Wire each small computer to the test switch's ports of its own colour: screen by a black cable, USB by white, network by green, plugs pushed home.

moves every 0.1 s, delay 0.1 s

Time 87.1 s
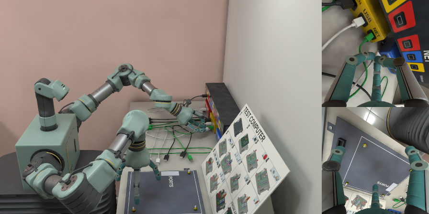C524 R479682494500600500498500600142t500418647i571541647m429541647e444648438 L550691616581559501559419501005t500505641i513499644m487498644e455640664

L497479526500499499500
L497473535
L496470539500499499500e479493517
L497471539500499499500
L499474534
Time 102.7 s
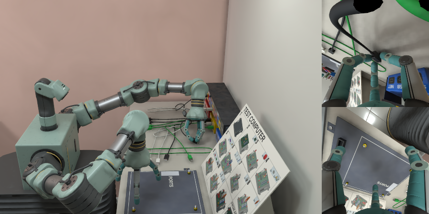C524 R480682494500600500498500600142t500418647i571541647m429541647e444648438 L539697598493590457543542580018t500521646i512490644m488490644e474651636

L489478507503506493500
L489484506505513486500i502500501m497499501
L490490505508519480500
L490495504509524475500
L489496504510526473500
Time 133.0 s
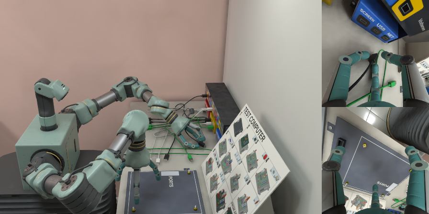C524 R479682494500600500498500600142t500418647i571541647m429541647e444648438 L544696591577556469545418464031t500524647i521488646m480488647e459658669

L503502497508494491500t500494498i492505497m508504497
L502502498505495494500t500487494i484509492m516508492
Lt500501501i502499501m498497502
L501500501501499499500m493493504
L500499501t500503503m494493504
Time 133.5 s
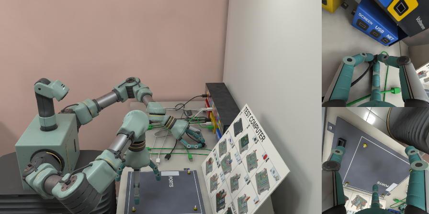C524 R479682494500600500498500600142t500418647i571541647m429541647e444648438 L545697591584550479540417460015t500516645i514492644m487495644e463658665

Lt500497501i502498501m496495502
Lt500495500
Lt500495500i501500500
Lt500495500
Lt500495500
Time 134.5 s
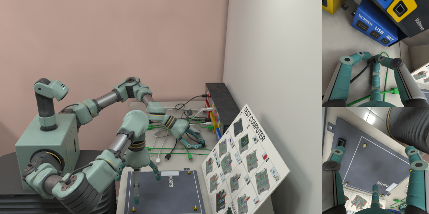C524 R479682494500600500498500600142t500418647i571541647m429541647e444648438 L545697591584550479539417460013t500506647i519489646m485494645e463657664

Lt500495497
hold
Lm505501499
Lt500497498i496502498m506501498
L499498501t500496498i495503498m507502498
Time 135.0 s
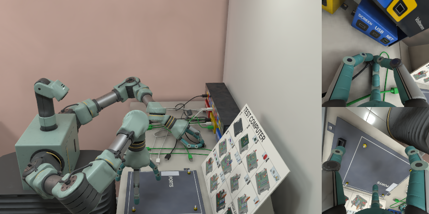C524 R479682494500600500498500600142t500418647i571541647m429541647e444648438 L545697591584550479539418459005t500503645i513493644m488495645e463657664

L499495501t500495497i494503497m508502496
L499488501t500494497i493504497m509503496
L500483501t500493496i492504496m510504495
L499484501t500493496i491505495
Lt500492496i490505495m511505494
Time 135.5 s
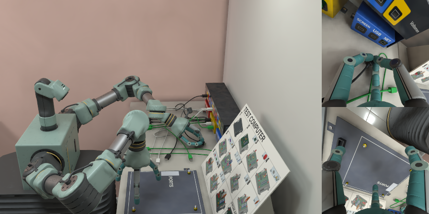C524 R479682494500600500498500600142t500418647i571541647m429541647e444648438 L545693591584550479539418459003t500502644i512493644m489495645e462656664

Lt500492495i489506494m512506493
Lt500491495m514506493
Lt500491494i488507493m515507491
L499497501499500500500t500490494i487508492
L496491506494498501500t500489493i486508491m516508490
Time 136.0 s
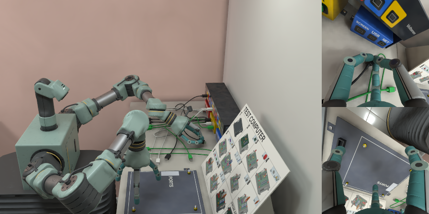C524 R479682494500600500498500600142t500418647i571541647m429541647e444648438 L545692591584551479540418459002t500501644i512493644m489495644e462655664

L493483513488496502500i485509491m517508489
L489473522481493503500t500488492i484509490
L486466530476492503500m518508489e476504530
L486464536472491504500e471507534
L488465541469490504500
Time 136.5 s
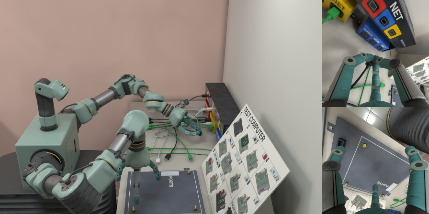C524 R479682494500600500498500600142t500418647i571541647m429541647e444648438 L542685597584549475544413479001t500501644i511493644m489495644e456656672

L491469546468489505500
L493472550467489505500
L494476553467489505500
L495482555467490505500e467521528
L497488556468490505500e469520524
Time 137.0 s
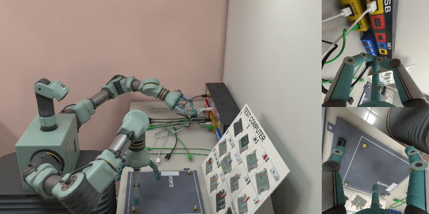C524 R479682494500600500498500600142t500418647i571541647m429541647e444648438 L539671617585541467550418528001t500501644i511493644m489495644e442663687

L499492557467489505500e470520521
L500497557467489505500e472521518
L501499556467489505500e474518515
L502501553468489505500e478517512
L505503549469489504500
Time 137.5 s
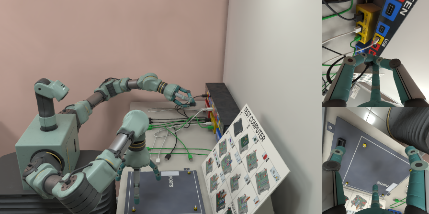C524 R479682494500600500498500600142t500418647i571541647m429541647e444648438 L539668644588529463547451574001t500501644i511493644m489495644e429671696

L512507545471490504500
L519511541473491504500
L522513533477492504500
L522512523482494503500
L522511513489496501500
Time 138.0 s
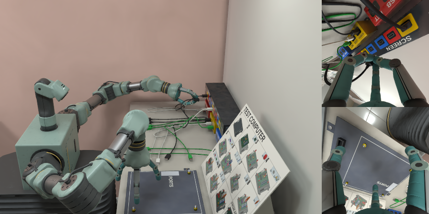C524 R479682494500600500498500600142t500418647i571541647m429541647e444648438 L546672662592520465537489592001t500501644i511493644m489495644e425678698

L522509506
L519507503
L514504500
L507501500
hold
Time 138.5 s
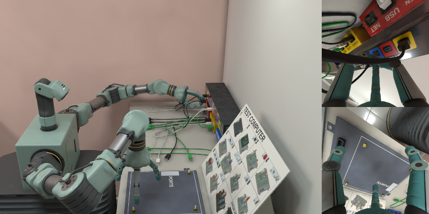C524 R479682494500600500498500600142t500418647i571541647m429541647e444648438 L554676665592519466535496594001t500501644i511493644m489495644e431680696

hold
Lt500489493m519507488
hold
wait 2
L499498498
L499497498
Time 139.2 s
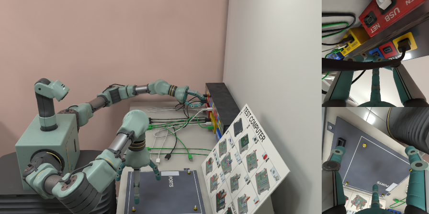C524 R479682494500600500498500600142t500418647i571541647m429541647e444648438 L555676665592518466535496594001t500501644i511493644m489495644e432681695

hold
hold
hold
L501499499500501499500
L503499499501502498500
L504500499
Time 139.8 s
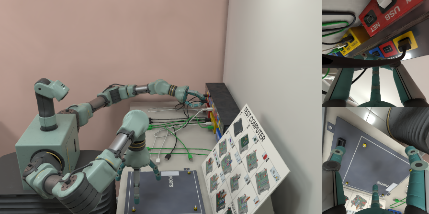C524 R479682494500600500498500600142t500418647i571541647m429541647e444648438 L555676665592518466535496594001t500501644i511493644m489495644e432681695

L504499499
L504498499
L504498499
L504498500
L504499499t500488493i483509490m520508487
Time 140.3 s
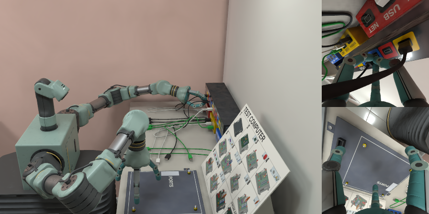C524 R479682494500600500498500600142t500418647i571541647m429541647e444648438 L557676664592517465537494593001t500501644i511493644m489495644e435681694

Lt500486491i480511487m523510484
Lt500485489i478512484m525512481
Lt500484488i477513483m526513480
hold
Lt500485489
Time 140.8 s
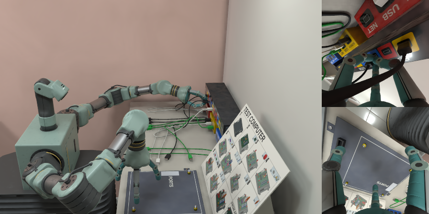C524 R479682494500600500498500600142t500418647i571541647m429541647e444648438 L558676665592517465537494593001t500500643i511494643m490495644e435682693

hold
hold
L499499499
L497499499501499499500
L496499500502496498500
L495498500503493496500
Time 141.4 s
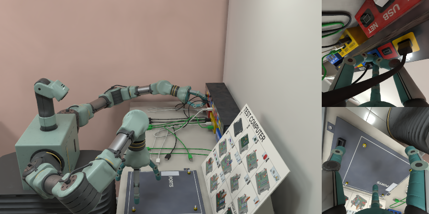C524 R479682494500600500498500600142t500418647i571541647m429541647e444648438 L558676665592517465537494593000t500500643i511494643m489495644e435682694

L496497500503494496500t500490493i483508490m521509486
Lt500491494i485507491m520508487
Lt500489493i483508490m521508486
Lt500490494i485507491m520507487
hold
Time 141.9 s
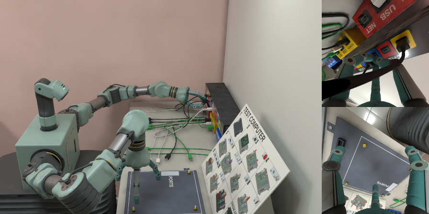C524 R479682494500600500498500600142t500418647i571541647m429541647e444648438 L557676665595514471530490595001t500500644i511493643m489495644e433680695

hold
L500499500
L501499500e504496497
L502499500e504496498
L503498499e506497497
L503499499
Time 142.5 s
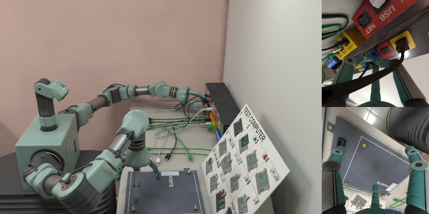C524 R479682494500600500498500600142t500418647i571541647m429541647e444648438 L557676665595514471530490595001t500500644i511493643m490495644e433680695

Lt500489492i481509488m522510485
Lt500487491i478511486m524511483
Lt500485489i476512483m527512479
Li476512484
hold
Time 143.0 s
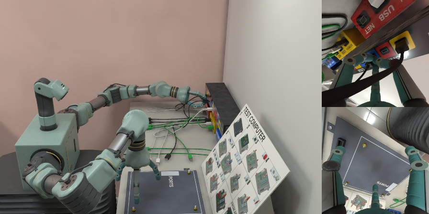C524 R479682494500600500498500600142t500418647i571541647m429541647e444648438 L558676665595514471530490595001t500500643i511493643m490495644e433679694

L503500498
L505500498
L506500498
L508500498
L509500498
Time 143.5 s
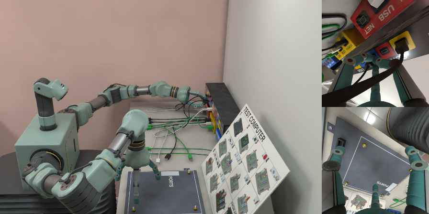C524 R479682494500600500498500600142t500418647i571541647m429541647e444648438 L558676665595514471530490595001t500499643i511493643m490495644e434680694

L510500497
L510500497t500485489i478514484m525514482
hold
hold
L509500497500499500500
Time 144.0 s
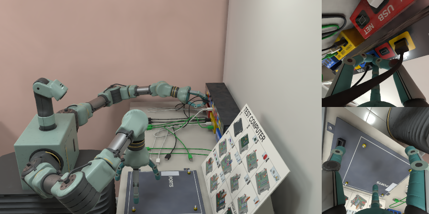C524 R479682494500600500498500600142t500418647i571541647m429541647e445648438 L558676666595514471531490595002t500499642i511492642m489494644e435680694

hold
hold
L509500497
L509500497501499500500
L509502496502497500500
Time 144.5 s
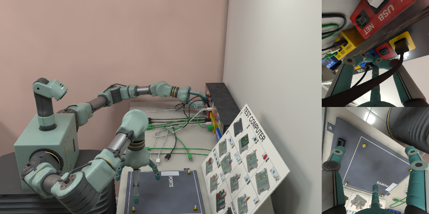C524 R479682494500600500498500600142t500418647i571541647m429541647e445648438 L558676665595514471530490595002t500498642i511492642m489495644e435680694

L509502495503495500500
L510502495503496500500
L512502496
L510501495
L509500495
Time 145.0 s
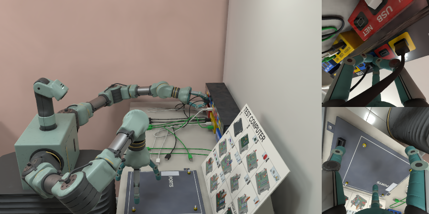C524 R479682494500600500498500600142t500418647i571541647m429541647e445648438 L560676666596515475527487596001t500499642i510493642m489496644e436679693

hold
hold
hold
L509500493
L510500492
L510500491
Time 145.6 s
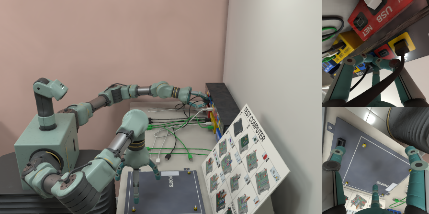C524 R479682494500600500498500600142t500418647i571541647m429541647e445648438 L560676666596515475527487596001t500499642i510492642m489496644e436679693

L511500491
hold
hold
L504499495t500489493i483511490m520509488
L498498499t500496498i494504498m507503497
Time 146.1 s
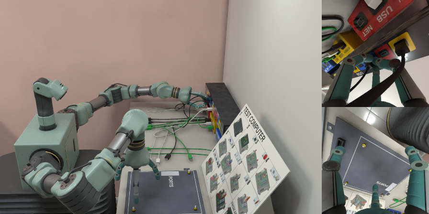C524 R479682494500600500498500600142t500418647i571541647m429541647e445648438 L560676666596515476526487596001t500498642i510492642m489496644e436679693

L497498499t500501500i500499500m500499500
L498498499t500502500i501499500m499499500
L496498499t500503500i502499500m498498500
L492498500t500500499i499500500m501500500
L486497501t500505500i503498500m496497500
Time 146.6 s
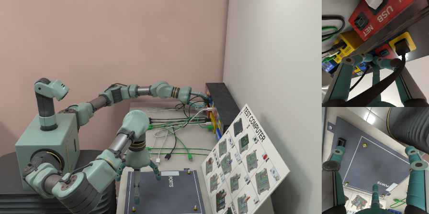C524 R480682494500600500498500600142t500418647i571541647m429541647e444648438 L560676665596516475527487596004t500501642i513491643m487496644e435679694

L481495503t500514503i507496502m494494501
L477494505t500515504i509496503m493493502
L477493506t500512503i505498503m498497502
L482494505i501500501m501500501
L488495503t500503501i498502501
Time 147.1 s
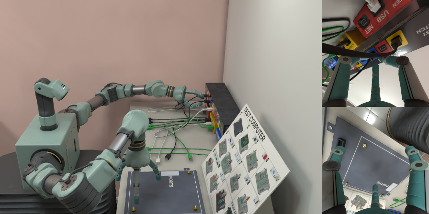C524 R479682494500600500498500600142t500418647i571541647m429541647e444648438 L553675667596515476526487596024t500515645i519488645m481490646e428679697

L493496501i497502500
hold
L498498500i499501500
hold
hold
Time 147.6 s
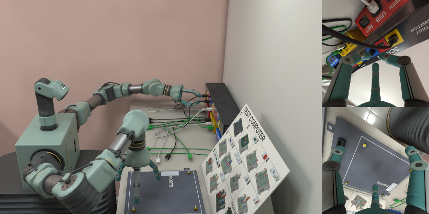C524 R479682494500600500498500600142t500418647i571541647m429541647e444648438 L549674668596515476526487596024t500519647i518489646m482490646e425679698

L499498499
R499496499 L499496499e501494499
R499492499e501493501 L499491499e502489499
R499485499e501486501 L499484499e502483499
R499479500e501480501 L499478499e502479499
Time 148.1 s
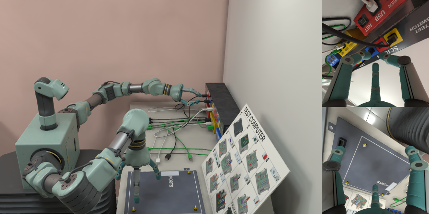C524 R479681494500600500498500600142t500418647i571541647m429541647e444647438 L549673669596515476527487596024t500520647i518490646m482490646e425677698

R499473500e501475502 L499472499e503476499
R499468500e501471503 L499468499e503474499
R499469499e501472502 L499469499e503474499
R499470499e501472501 L499469499e503473499
R499473499e502474501 L499472499e502473499
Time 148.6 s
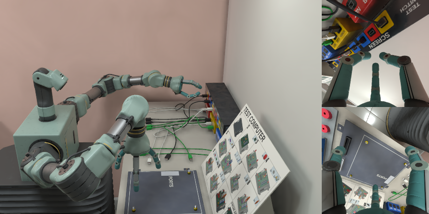C524 R479669494500600500498500600142t500418647i571541647m429541647e444636439 L549661669596515476526487596024t500520647i518490646m482490646e425667698

R499473499e501474501 L499472499e502473499
R499475500e501476501 L499474499e502475499
R499475500e501477501 L499474499e502477499
R499477500e502478501 L499477499e502478499
R499476499e502477501 L499475499e502477499
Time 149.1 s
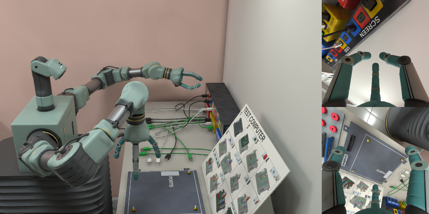C524 R479658494500600500498500600142t500418647i571541647m429541647e444625439 L549650669596515476526487596024t500520647i518490646m482490646e425656698

R499476499e502477500 L498475499e502477499
R499474499e501475500 L498473500e502475499
R499473499e501474501 L498473499e502474499
R499475499e501475501 L499474499e502475499
R499475499e502476501 L499474499e503476499
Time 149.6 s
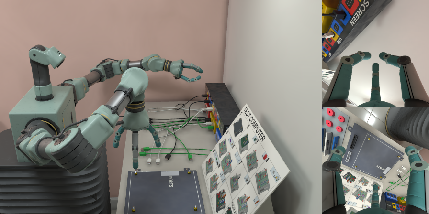C524 R480647494500600500498500600142t500418647i571541647m429541647e444614439 L549639669596515476526487596024t500520647i518490646m482490646e425645698

R499474500e502475501 L499473499e503475499
R499473500e502474501 L499472499e503474499
R499472500e501473501 L499472499e502473499
R498473499e501475501 L499473499e502474499
R498475499e501477501 L499475499e502476499
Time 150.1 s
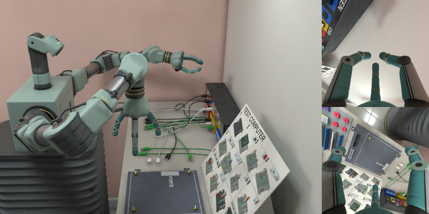C524 R480637494500600500498500600142t500418647i571541647m429541647e444603439 L549629669596515476526487596024t500520647i518490646m482490646e425634698

R499477499e502479501 L499476499e502478499
R499481499e502480500 L499479499e502479499
R499485499e503484499 L498484499e502482499
Re502490499 L498491499
hold
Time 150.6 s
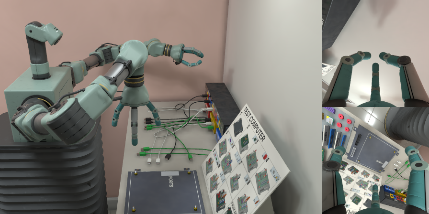C524 R480627494500600500498500600142t500418647i571541647m429541647e444593438 L549619669596515476526487596024t500520647i518490646m482490646e425624698

hold
hold
hold
hold
L495502496499496505500t500502500m499499500
R499498500 L491507494499492510500
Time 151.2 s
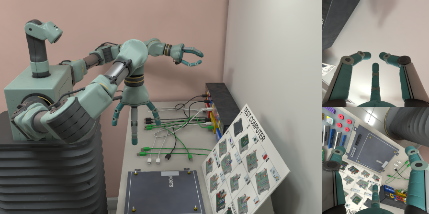C524 R480627494500600500498500600142t500418647i571541647m429541647e444592438 L549619669596515476526487596024t500520647i518490646m482490646e425623699

L485513491497486518500t500501500
L481518489496481523500
L479522487495477527500
L478524486495475529500
L477525487495475530500
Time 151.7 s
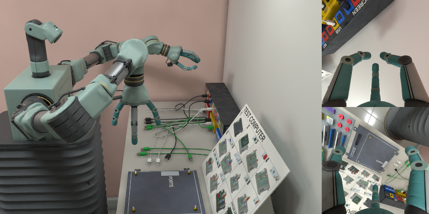C524 R479627494500600500498500600142t500418647i571541647m429541647e444592438 L543627666592539494508496600026t500521647i518490646m481490646e426620698

L477526487495475531500e533474479
L477526487495476531500e535471475
L478526487495475531500
L477526488495475531500
L478527488495475531500
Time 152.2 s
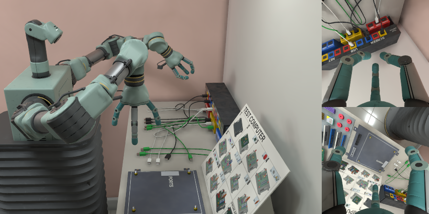C524 R480627494500600500498500600142t500418647i571541647m429541647e444592438 L533640661563576519472500596026t500521647i518490646m481490646e439610689

L478527488495475531500
L479528488495476531500
L478527489494476530500
L478528489494475530500
L478527489495474529500
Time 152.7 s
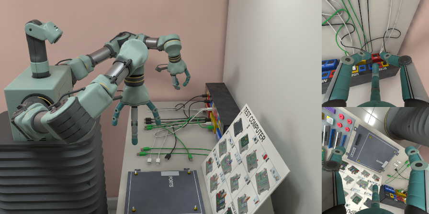C524 R480627494500600500498500600142t500418647i571541647m429541647e444592438 L523653656513596526442486580026t500521647i518490646m481490646e454603676

L479528489497473527500
L479526490499471524500
L478526490502469522500
L478525490503468521500
L478525490504467520500
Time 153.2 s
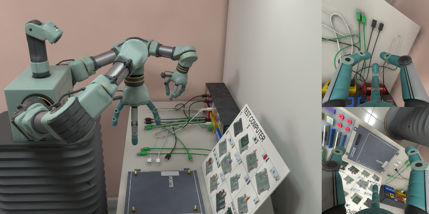C524 R480627494500600500498500600142t500418647i571541647m429541647e444592438 L514664652469593518425464556026t500521647i518490646m481490646e465607662

L478525490504467520500
L477525491504467520500
L477525491504467520500
L477524492504468520500
L479521493504471519500
